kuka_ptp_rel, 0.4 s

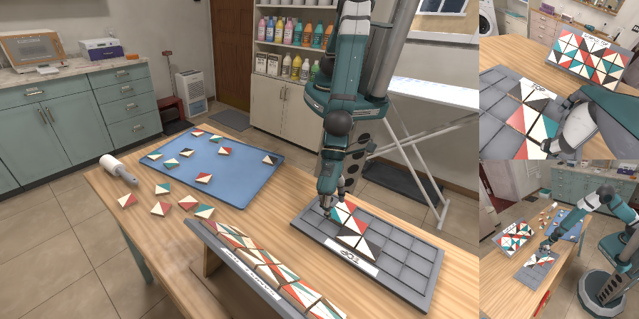R joints -66 44 101 2 37, 281 570 59, -31 18 -93, 79 59 -15, 40, tips 15 9 124, 15 84 126, 6 44 74. Torso joints 630. Base. Camera 615 986 554, -12 -81 -58, -99 15 -1

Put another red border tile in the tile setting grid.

PTP_REL {A1 7.92, A2 0.68, A3 -4.23, A4 3.85, A5 -8.54}
GRIP(39.9)
